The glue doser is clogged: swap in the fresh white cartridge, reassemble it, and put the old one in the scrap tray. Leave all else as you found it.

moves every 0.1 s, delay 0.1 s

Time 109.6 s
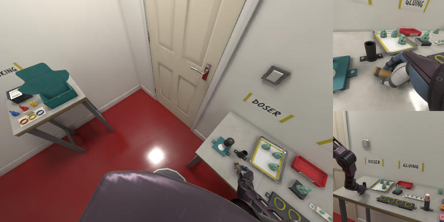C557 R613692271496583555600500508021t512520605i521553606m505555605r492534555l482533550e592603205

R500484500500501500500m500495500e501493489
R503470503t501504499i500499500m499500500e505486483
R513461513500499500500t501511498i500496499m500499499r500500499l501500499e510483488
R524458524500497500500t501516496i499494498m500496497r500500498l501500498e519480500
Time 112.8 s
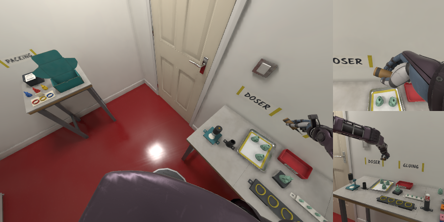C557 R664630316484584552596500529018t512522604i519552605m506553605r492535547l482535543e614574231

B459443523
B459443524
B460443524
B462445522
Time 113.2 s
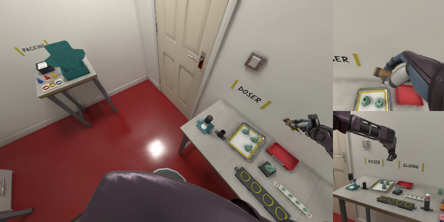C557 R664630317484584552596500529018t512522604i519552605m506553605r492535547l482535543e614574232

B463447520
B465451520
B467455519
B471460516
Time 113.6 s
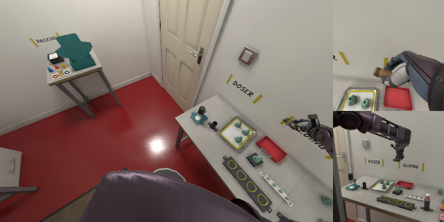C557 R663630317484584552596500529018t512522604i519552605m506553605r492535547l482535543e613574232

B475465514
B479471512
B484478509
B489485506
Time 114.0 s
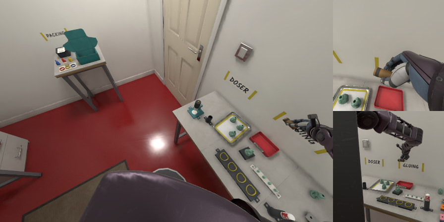C557 R663630317484584552596500529018t512522604i519552605m506553605r492535547l482535543e613574233

B494492503
hold
hold
hold
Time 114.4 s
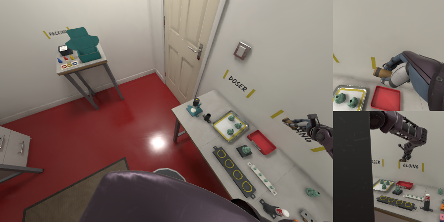C557 R663630317484584552596500529018t512522604i519552605m506553605r492535547l482535543e613574232

hold
hold
hold
hold
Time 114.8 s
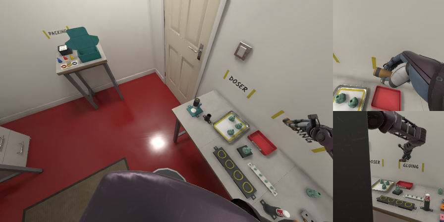C557 R663630317484584552596500529018t512522604i519552605m506553605r492535547l482535543e613574232

hold
hold
R498502500
R499507499e500508500
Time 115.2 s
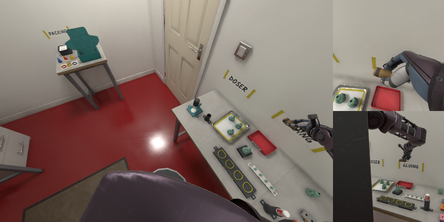C557 R663630317484584552596500529018t512522604i519552605m506553605r492535547l482535543e614574232

R499513499e500514500
R499517500e500519500
R498521500e500522501
R498526500e499525502
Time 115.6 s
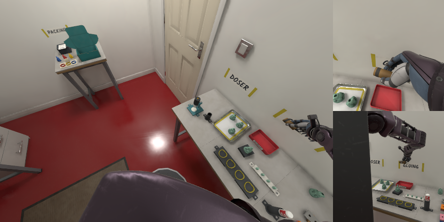C557 R663630317484584552596500529018t512522604i519552605m506553605r492535547l482535543e613574232

R498523500e499523501
R498520500e500521500
R499520499e500522500
R499521499e500522500
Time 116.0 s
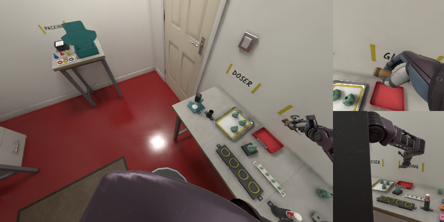C557 R663632317484584552596500529018t512522604i519552605m506553605r492535547l482535543e613574232

R498521499e500522500
R498520500e500521500
R498521500e500522501
R499520500e500522501
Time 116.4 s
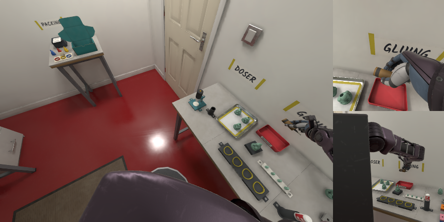C557 R663632317484584552596500529018t512522604i519552605m506553605r492535547l482535543e613574232

R499520500e500521500
R498521500e500522500
R498519499e500522499
R498520499e500522500
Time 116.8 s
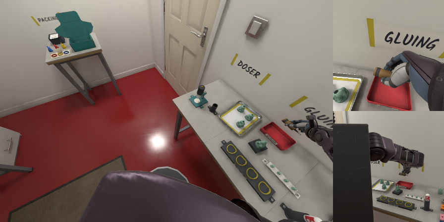C557 R663632317484584552596500529018t512522604i519552605m506553605r492535547l482535543e613574233

R499519500e500521500
R499521500e500522501
R499520499e500521500
R498517500t502514496i500492497m499492496r500501499e500519499
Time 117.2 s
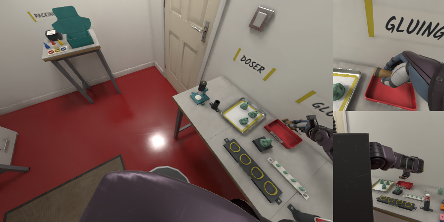C557 R664631317484584552596500529018t512522604i519552605m506553605r492535547l482535543e613574232

R498511500e501516498
R498505500
hold
hold
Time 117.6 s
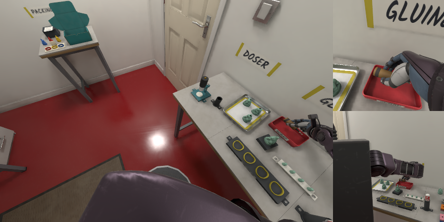C557 R663630317484584552596500529018t512521604i521551605m505552604r492536547l482535542e613574232

hold
hold
R501507494
R503514489500501500500
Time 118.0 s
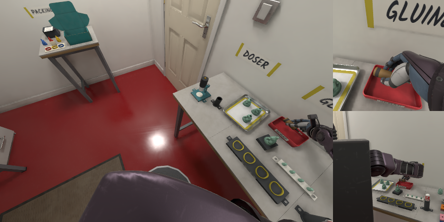C557 R663630316484584552596500529018t512521604i521551605m505552604r492536547l482535542e614574232

R503518491i498493498m499494498
R500519496
R499518498
R499515499
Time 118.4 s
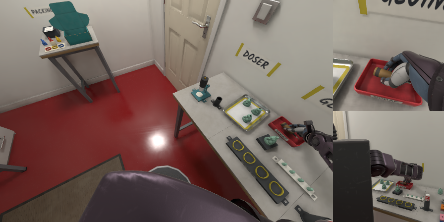C557 R665638314484584552596500529018t513521604i520552605m505553605r492536547l482535542e612577233

R499508500
R498502500
hold
hold
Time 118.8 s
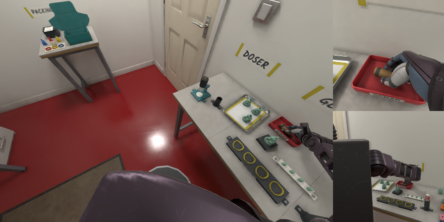C557 R665641313484584553596500529018t513521604i520552605m504553605r492536547l482535542e611579234

Rt500511498i499494498m500495498
R498500500500499500500t500504499i500498499m500498499
Rt500499500i500501500m500501500
Rt500497500i500503500m500503500
R499498500t500495500i500505500m500505500
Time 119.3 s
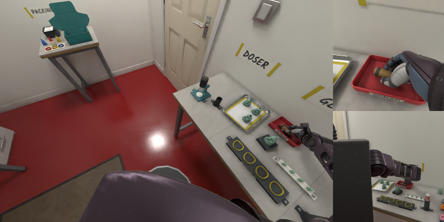C557 R665641313484584552596500529020t513520604i520553605m505553605r492536547l482535542e611579234

R499495500t500493500i500511500m500511500r500499503l500499501
R499487500t500496500i500509500l500499504
R498479500t500499500i500505500m501505500r500498506
R498468498500501499500l501499505
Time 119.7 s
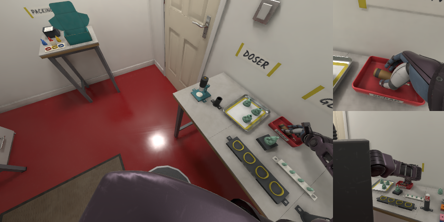C557 R665639313484584552596500529036t513514604i520562605m505563605r492535549l482534544e612578233

R499460495r500500503
R501456491r500500502l500500503
R501457489r500500502
R501464490l500500501
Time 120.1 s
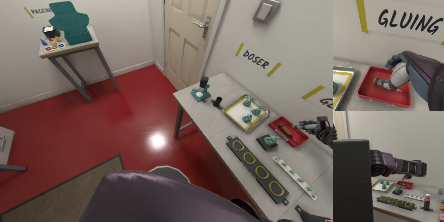C557 R666624311485584552596499528036t513515604i520564605m505564605r492534554l482533549e615569226

R500474493
R499487497
R499496499
hold
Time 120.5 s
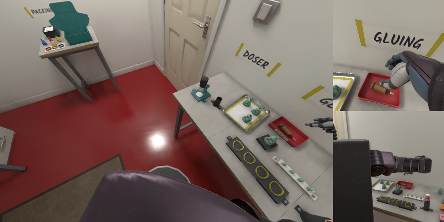C557 R666612308485584552596500528036t513515604i520564605m506564605r492534555l482533550e616563221

hold
hold
hold
hold
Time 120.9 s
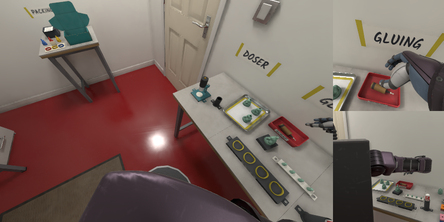C557 R666612308485584552596500528036t513515604i520564605m506564605r492534555l482533550e616563221

hold
hold
hold
hold
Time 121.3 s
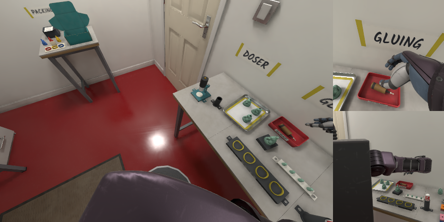C557 R666612308485584552596500528036t513515604i520564605m506564605r492534555l482533550e616563221

done
